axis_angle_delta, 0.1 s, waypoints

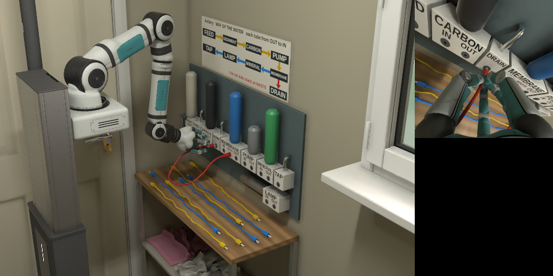R 578 70 1014, 90 -4 -44, -17 -95 -27, 3, tips 0 -7 144, 6 0 142, 2 9 144, -8 10 146, -10 -8 146. Base. Camera -578 -1834 1956, 48 79 -38, 85 -52 -1

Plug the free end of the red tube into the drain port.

position: 0.6 0.1 -0.2; rotation: 0.39 0.86 0.33 1.3; gripper: 3.6; thumb: 0.0 2.6 -2.2; index: -3.2 0.8 -3.2; middle: -1.9 -3.3 -3.7; ring: 2.5 -3.3 -4.0; little: 3.8 1.9 -4.0
base: 0.0 0.0 0.0
